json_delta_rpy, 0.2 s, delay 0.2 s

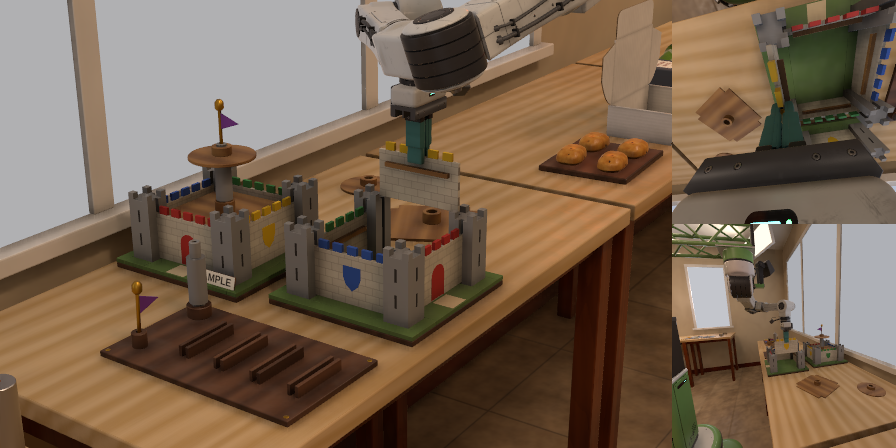R 574 101 217, 0 0 -100, 1 100 0, 5. Base. Camera -371 1609 771, 56 -75 -35, -81 -59 -2

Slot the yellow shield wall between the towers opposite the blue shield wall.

{"arm": {"position": {"x": -0.2, "y": -0.1, "z": -4.8}, "grip": 0.00}}
